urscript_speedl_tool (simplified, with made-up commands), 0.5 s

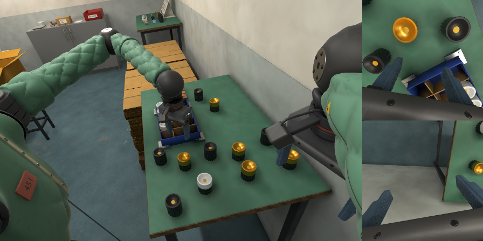R 183 320 213, 0 100 0, -44 0 90, 110. L -71 513 593, 0 100 0, -83 0 56, 68. Base. Camera 638, -7 61 79, 99 12 0

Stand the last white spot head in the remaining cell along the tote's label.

right: speedl(in_tool([0.000, 0.000, 0.000, 0.00, 0.00, 0.00]), a=5)
right: rq_move(0)
left: speedl(in_tool([0.114, -0.197, 0.002, 0.00, 0.00, 0.00]), a=5)
left: rq_move(97)
set_base([0.000, 0.000, 0.000])
